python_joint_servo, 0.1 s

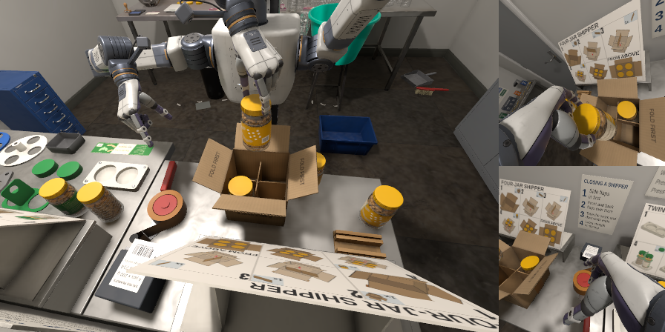R joints 79 77 -53 130 -94 67 -114, 462 -215 249, 5 50 -86, 100 -2 4, 72, tips 15 -13 123, 16 106 124, 6 44 74, -10 40 67, -21 39 60. L joints 143 16 -105 100 106 -102 113, 458 54 347, 0 1 -100, -76 -65 -1, 42, tips 15 -8 124, 15 -84 125, 6 -45 63, -10 -43 56, -22 -42 51. Torso joints 548. Base. Camera 883 122 635, -63 -14 -76, -16 99 -5
right.servo_j([1.384, 1.345, -0.930, 2.264, -1.633, 1.167, -1.985])
right.gripper.move(0.072)
right.move_thumb(0.015, -0.013, 0.123)
right.move_index(0.016, 0.106, 0.124)
right.move_middle(0.006, 0.044, 0.074)
right.move_ring(-0.010, 0.040, 0.067)
right.move_little(-0.021, 0.039, 0.060)
left.servo_j([2.493, 0.286, -1.827, 1.749, 1.854, -1.782, 1.977])
left.gripper.move(0.042)
left.move_thumb(0.015, -0.008, 0.124)
left.move_index(0.015, -0.084, 0.125)
left.move_middle(0.006, -0.045, 0.063)
left.move_ring(-0.010, -0.043, 0.056)
left.move_little(-0.022, -0.042, 0.051)
torso.move(0.548)
base.move(0.000, 0.000, 0.000)

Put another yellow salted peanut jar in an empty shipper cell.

right.servo_j([1.386, 1.342, -0.929, 2.264, -1.633, 1.170, -1.982])
right.move_thumb(0.015, -0.012, 0.123)
right.move_ring(-0.010, 0.040, 0.066)
left.servo_j([2.451, 0.173, -1.848, 1.696, 1.874, -1.765, 2.098])
left.gripper.move(0.027)
left.move_thumb(0.017, -0.031, 0.122)
left.move_index(0.017, -0.062, 0.122)
left.move_little(-0.022, -0.042, 0.050)
